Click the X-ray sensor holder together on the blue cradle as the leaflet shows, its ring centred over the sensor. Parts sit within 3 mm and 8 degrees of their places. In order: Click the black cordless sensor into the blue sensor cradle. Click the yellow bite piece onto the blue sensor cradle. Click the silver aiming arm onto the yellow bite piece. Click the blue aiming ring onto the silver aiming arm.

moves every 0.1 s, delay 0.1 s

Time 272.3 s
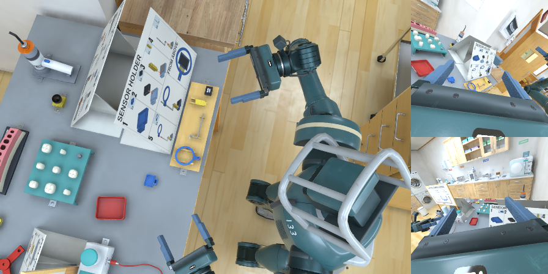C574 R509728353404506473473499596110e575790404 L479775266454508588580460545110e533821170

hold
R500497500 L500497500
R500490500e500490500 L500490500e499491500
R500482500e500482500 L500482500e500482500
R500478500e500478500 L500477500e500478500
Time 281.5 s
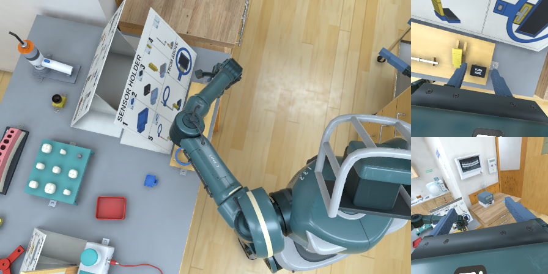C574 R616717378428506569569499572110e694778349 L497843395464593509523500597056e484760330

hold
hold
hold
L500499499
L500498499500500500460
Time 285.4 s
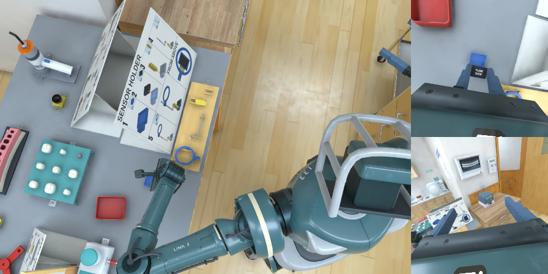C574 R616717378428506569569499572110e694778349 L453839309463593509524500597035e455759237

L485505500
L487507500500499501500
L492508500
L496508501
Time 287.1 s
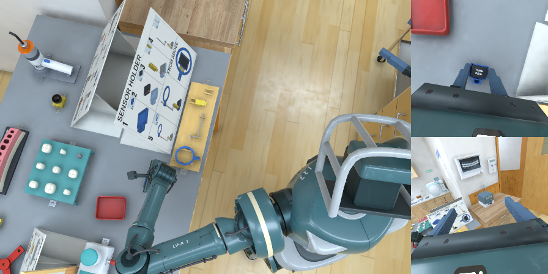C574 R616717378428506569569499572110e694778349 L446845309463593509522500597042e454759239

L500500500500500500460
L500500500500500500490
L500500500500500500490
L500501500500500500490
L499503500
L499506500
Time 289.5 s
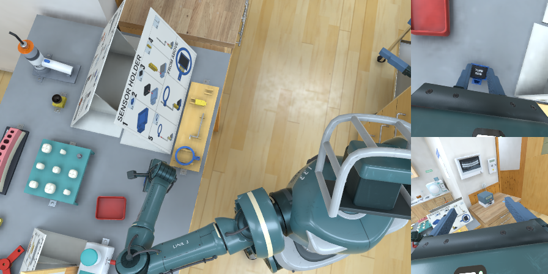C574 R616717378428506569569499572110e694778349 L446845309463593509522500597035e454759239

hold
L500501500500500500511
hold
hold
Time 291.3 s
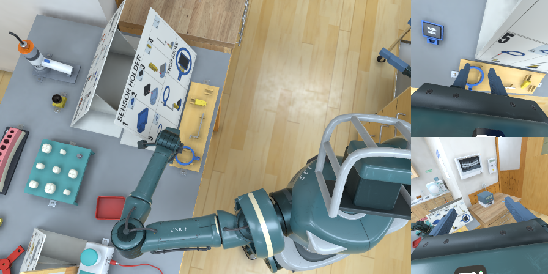C574 R616717378428506569569499572110e694778349 L468832336496599515521486597042e450756259

L527492547497496488500e504492553
L525493548496495490500e508496554
L524494547494494491500e513500556
L523494547492494492500e518501556
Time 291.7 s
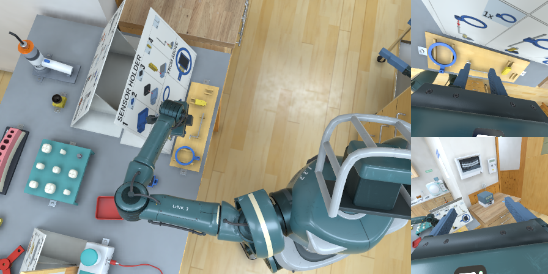C574 R616717378428506569569499572110e694778349 L479829357512599511513488598042e451754282

L521494547492494493500e523501556
L519496541492495495500
L515498534494496496500
L509504522496497498500
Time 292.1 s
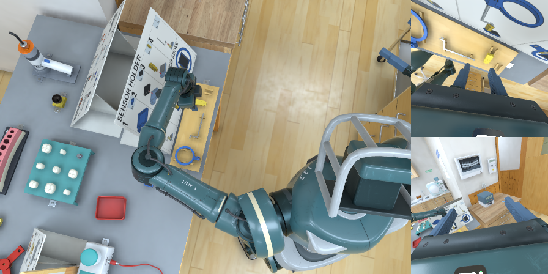C574 R616717379428506569569499572110e694778349 L488827376521598500503500600042e461754306

L505509511497498499500
L502507504
hold
hold
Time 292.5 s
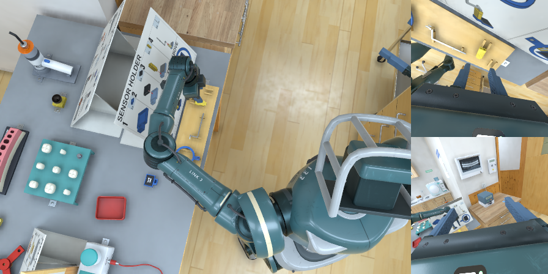C574 R616717379428506569569499572110e694778349 L491829383524597495500505600042e466757314

L500512499501499500500
L501524498502499500500
L502530497502499500500
L502528498502499500500
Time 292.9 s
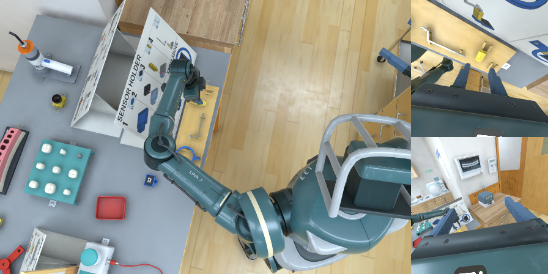C574 R616717378428506569569499572110e694778349 L491834382524597497499503600042e466759313

L501523499
L500516500501500500500
L500509500
L500505500
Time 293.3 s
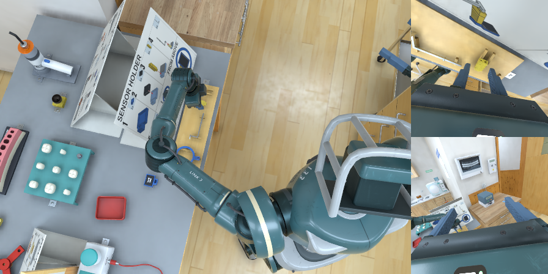C574 R616717378428506569569499572110e694778349 L492844382524597499499502600042e466764313

hold
hold
hold
L500500500500500500460
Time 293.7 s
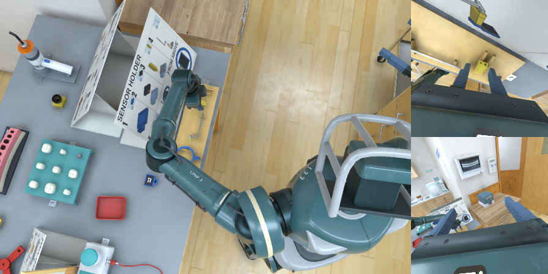C574 R616717378428506569569499572110e694778349 L492845382524597499499501600042e467765313

L500500500500500500460
L500500500500500500464
hold
hold
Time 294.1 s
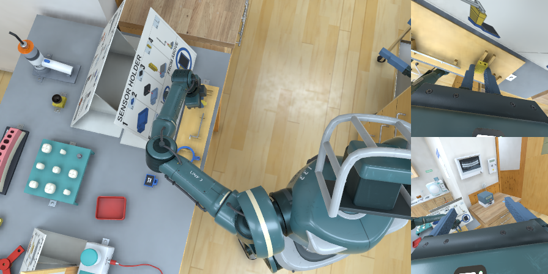C574 R616717378428506569569499572110e694778349 L492845382524597499499501600020e467765313

hold
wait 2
L500492500501501500500
L500483499502503501500
L500473496506509501500
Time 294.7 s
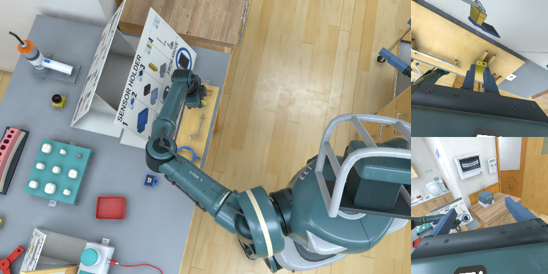C574 R616717379428506569569499572110e694778349 L492844382524597499499501600019e466764313

L500468491510516502500
L500468482512522502500
L501471473513526503500
L502477467513527503500
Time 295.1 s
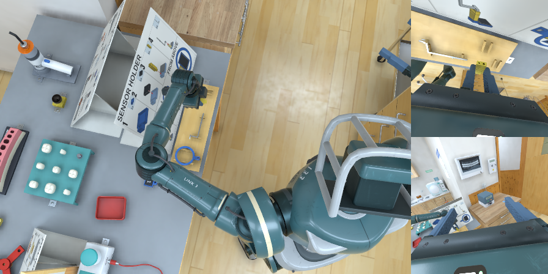C574 R616717378428506569569499572110e694778349 L492832377522597507521488597019e460758304

L502483465513527503500
L502488465512527503500
L502491465512527504500
L501492465511527504500
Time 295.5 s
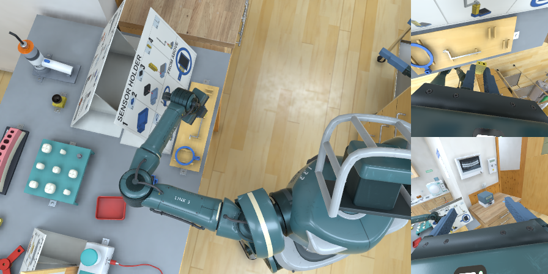C574 R616717378428506569569499572110e694778349 L493823363523596517559472576019e452755286

L500492464510528503500
L500492465510528503500
L500493465510528503500
L499494466509528502500
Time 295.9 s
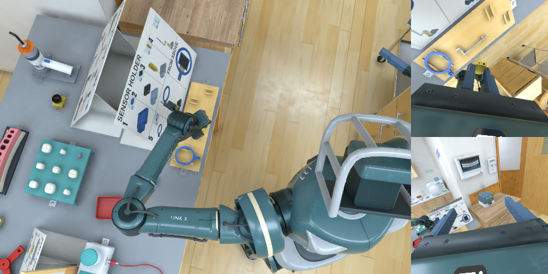C574 R616717378428506569569499572110e694778349 L494820347527594523585466540019e449756267

L497494466509528502500
L496494467509528501500
L495495469508527501500
L494496471507526500500
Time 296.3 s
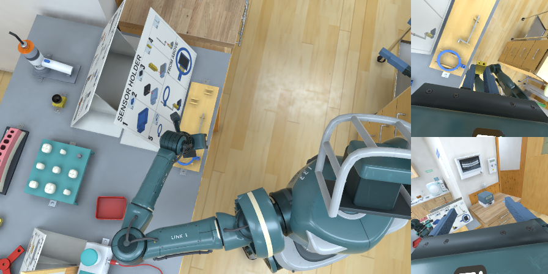C574 R616717378428506569569499572110e694778349 L493817333534591523594465497019e451756249

L492496472508525499500
L489497472508524498500e511503472
L487498474508524498500e511504477
L484499477508524498500e509505483
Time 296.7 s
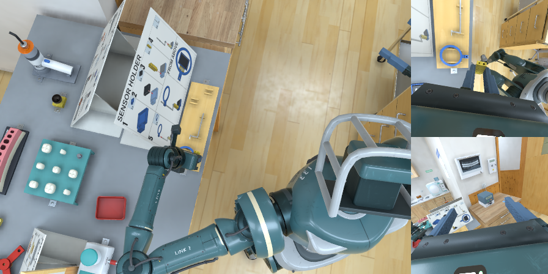C574 R616717378428506569569499572110e694778349 L489815320544588520585467459019e455757236

L481500479508523497500
L478502483508523495500
L476503487508524494500
L474504492508524494500
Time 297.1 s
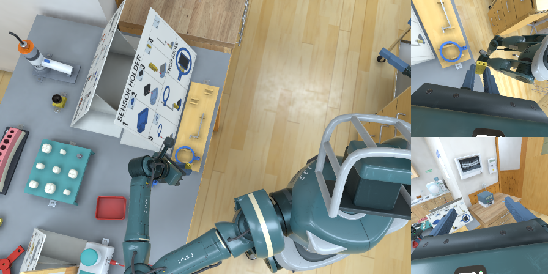C574 R616717378428506569569499572110e694778349 L481815311554583513563469429019e458758230

L472506496509523493500
L471507499510522492500
L471509501510522491500
L473511502510521490500
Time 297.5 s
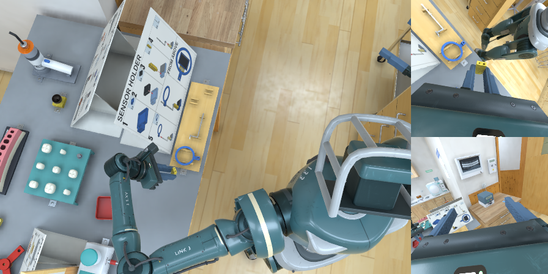C574 R616717378428506569569499572110e694778349 L469817308566575503532475409019e454758238

L474514502510520489500
L476518501510519489500
L480522501510517489500
L486523500508515489500
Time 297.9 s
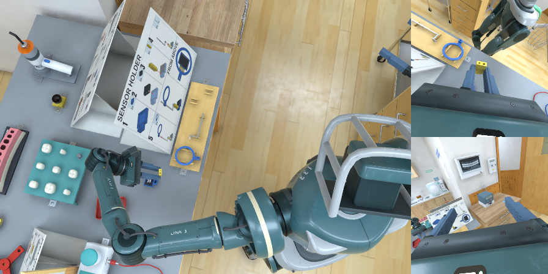C574 R616717378428506569569499572110e694778349 L458823309578562491500486401019e450758255

L491522500507512491500e500513539
L495519500505508493500
L498513500504506495500
L500507499
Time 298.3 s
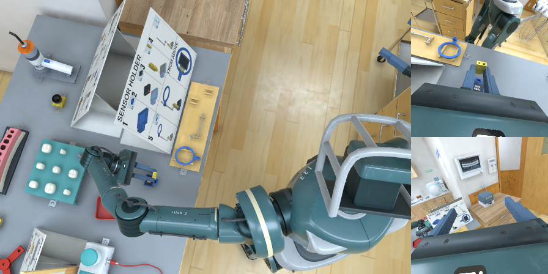C574 R616717379428506569569499572110e694778349 L453832309584552482481498402019e450764271

hold
hold
hold
L499505497500501501500
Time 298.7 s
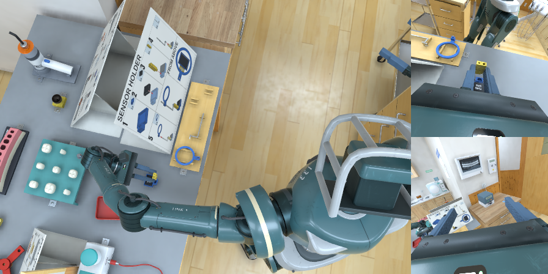C574 R616717378428506569569499572110e694778349 L453834309584550481478500402019e450766273

L498510494
L498512494501501501500
L498511496501501502500
L499508498
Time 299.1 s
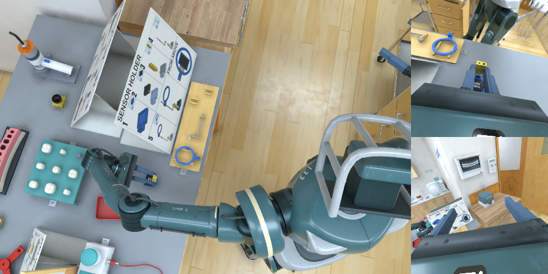C574 R616717378428506569569499572110e694778349 L452837307584551480477500403019e451767274

L500506499
L500503500
hold
hold
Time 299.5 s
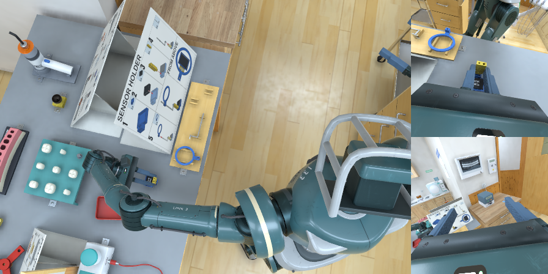C574 R616717378428506569569499572110e694778349 L452840306583552480476500403019e451768274

L500500500
L500501500499501500500
L500503500
L500505500
L500506500
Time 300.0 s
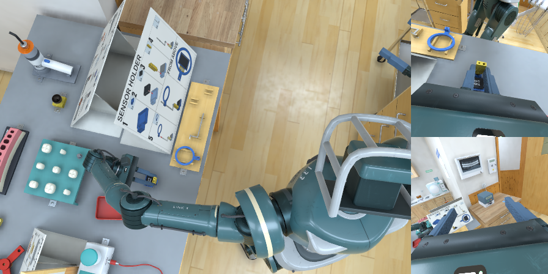C574 R616717378428506569569499572110e694778349 L452840306583552479475499403019e451768275

L500506500
hold
hold
hold
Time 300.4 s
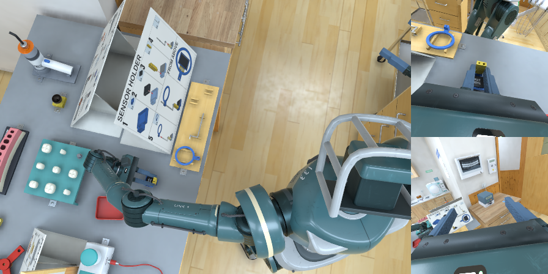C574 R616717378428506569569499572110e693778349 L452842306583552479475500403019e451770277

hold
L501504500
L502508499
L503511499
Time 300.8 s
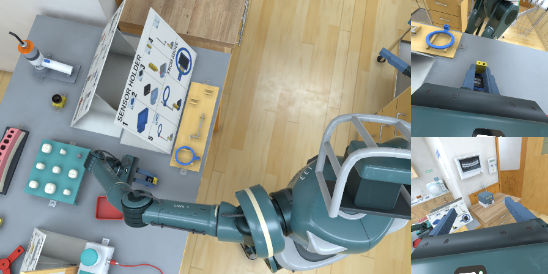C574 R616717378428506569569499572110e694778349 L452842306583552479475500403019e451770277

L503513499
hold
hold
hold
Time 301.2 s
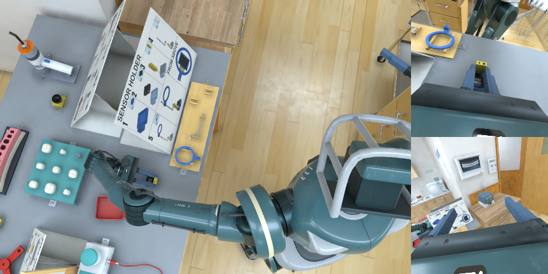C574 R616717378428506569569499572110e693778349 L453843306584550479475500403019e452771278

L501506500
L500499500
L499494500
L499490500
L500492500
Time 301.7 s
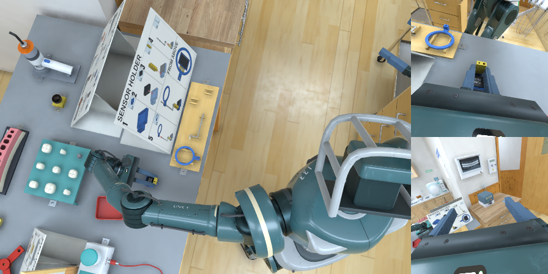C574 R616717379428506569569499572110e694778349 L452842306583552479475499403019e451769275

L500497500
hold
hold
hold
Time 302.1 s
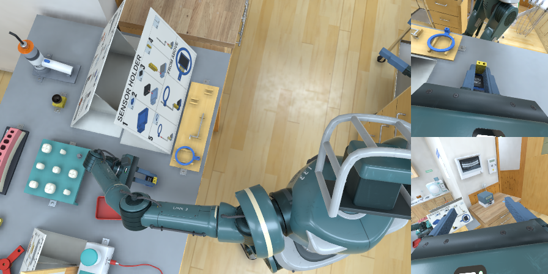C574 R616717378428506569569499572110e694778349 L452840306583552479475500403019e451768274

L500504500
L500508500
L500507500
L500505500
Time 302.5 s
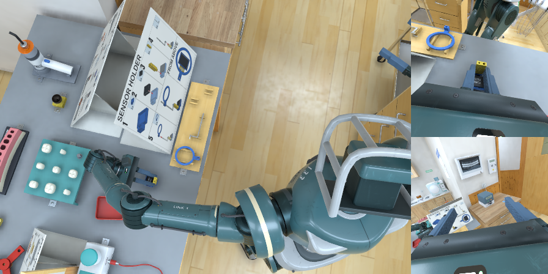C574 R616717378428506569569499572110e694778349 L452841306583552479475500403019e451769275

hold
L500501500500500500513
hold
hold
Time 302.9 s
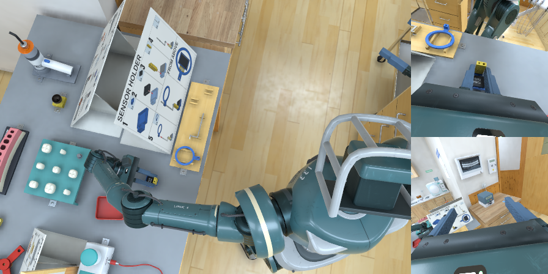C574 R616717378428506569569499572110e694778349 L452843306583552479475500403026e451770276

hold
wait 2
L495494501
L490487503500499501500
L484479505497496505500
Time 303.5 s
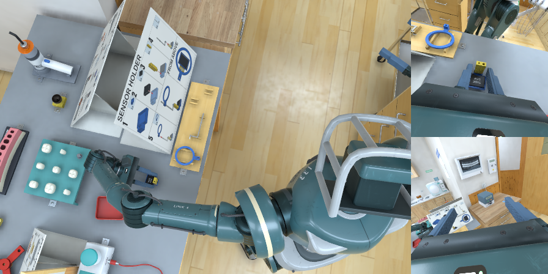C574 R616717378428506569569499572110e694778349 L452842306583552479475500403032e451770276

L482474505494493510500
L489471506492491514500e495471479
L500472505491489516494e495472468
L512480504490488516500
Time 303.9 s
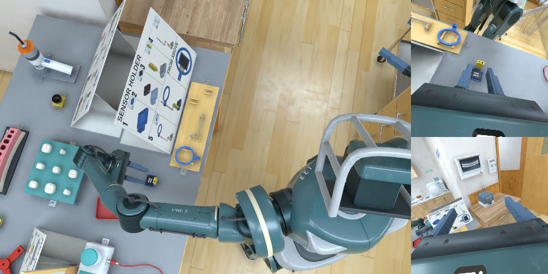C574 R616717378428506569569499572110e694778349 L445831309576562482485489402032e450762271

L521488502490487515500
L525494501491487515500
L527497500491487515500
L527499502490486515500
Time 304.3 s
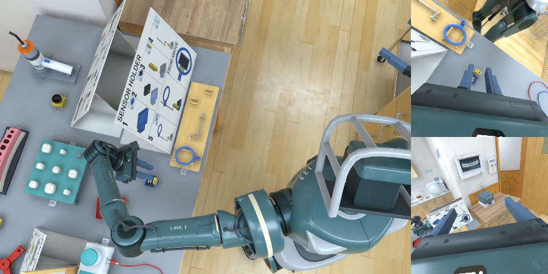C574 R616717378428506569569499572110e694778349 L453825310562577485507475404026e450756255

L526499505490486515500
L524500508490486515500
L523500511490486515500
L522500515490486516500
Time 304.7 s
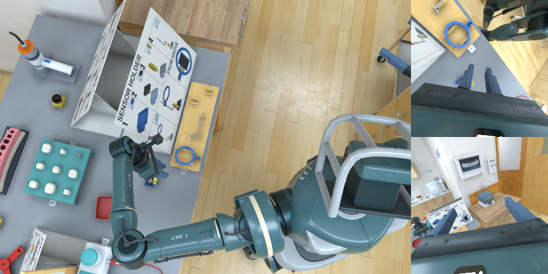C574 R616717378428506569569499572110e694778349 L464825312546588484533467412026e451756249

L521500518490485516500
L520499521489485516500
L519499523489485517500e498488543
L518499526488485518500
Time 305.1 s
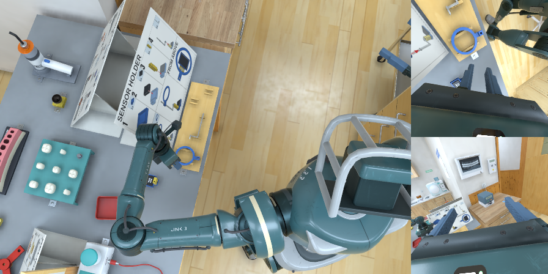C574 R616717378428506569569499572110e694778349 L473825320527594478559466427026e450754260

L518499529487484519500
L517499531486484519500
L516498533485485520500
L516498536485486520500
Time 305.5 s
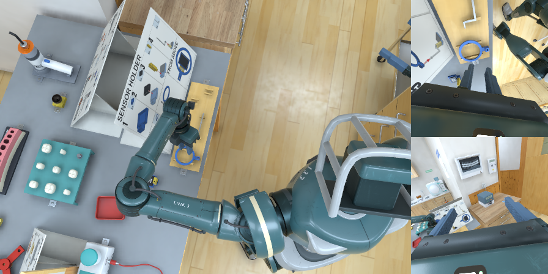C574 R616717378428506569569499572110e694778349 L481824332506593464582474449026e452749285

L516499537485488519500
L514504533486490517500
L511509526488493514500
L507512515491495510500
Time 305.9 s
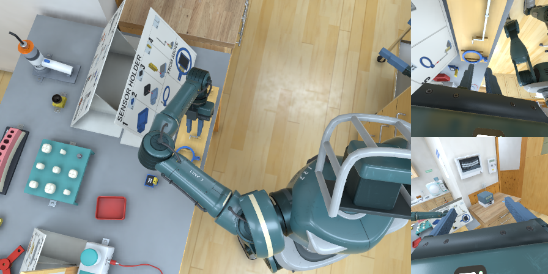C574 R616717379428506569569499572110e694778349 L487824347489582443595492470026e467749315

L503513506495497507500
L500509502498499503500
hold
L500500500500500500500
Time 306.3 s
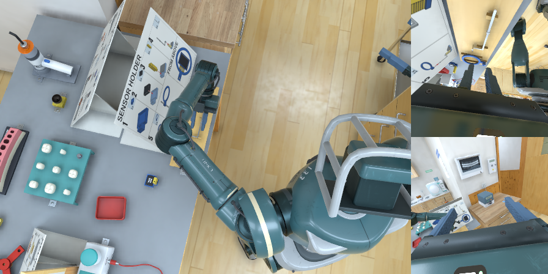C574 R616717378428506569569499572110e694778349 L489829351484574435597500475026e476754324

hold
L500501500
L500511499
L500521497500499500500e503508503
L500527497
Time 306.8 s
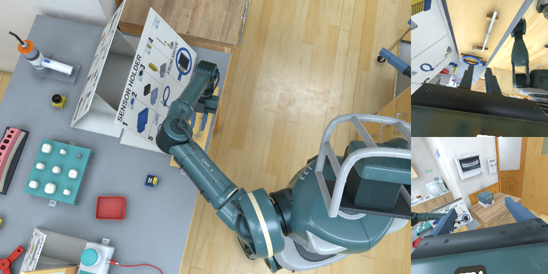C574 R616717378428506569569499572110e694778349 L489831351484574435597500475026e476755324

L501527498501499500500
L500521499501499500500
L500514500
L500509500
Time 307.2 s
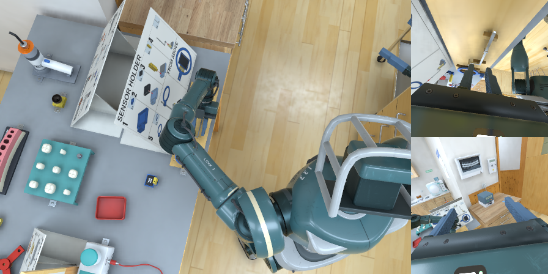C574 R616717378428506569569499572110e694778349 L489841350485574435597500477026e478761325

L500506500
hold
hold
hold
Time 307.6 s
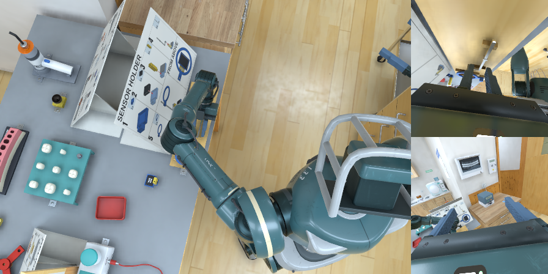C574 R616717378428506569569499572110e694778349 L489844350485575435597500477026e478762326

L500500500500499500474
hold
L500500500500500500500
hold
hold
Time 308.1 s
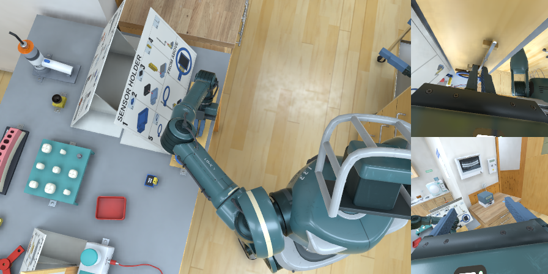C574 R616717378428506569569499572110e694778349 L489844350485575435597500477005e478763326

hold
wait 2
L500492500
L500484499502500498500
L496477495508499493500
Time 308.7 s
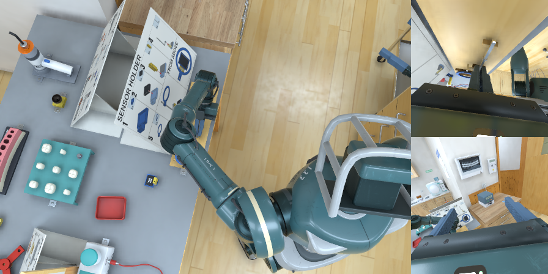C574 R616717378428506569569499572110e694778349 L489844350485575435597500477003e478762325

L490474490514498489500
L483478482519498486500
L478484475522498484500
L475490473524498485500
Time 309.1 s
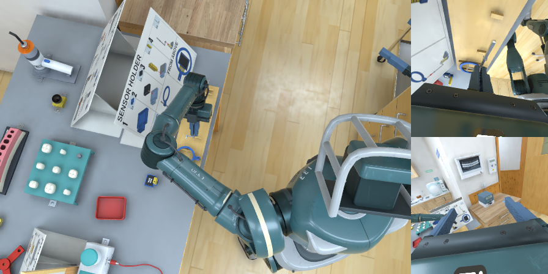C574 R616717379428506569569499572110e694778349 L485833346498587451597490478003e463752310

L475493473525498487500
L475494472525498489500
L475493471526498490500
L475492470527497492500
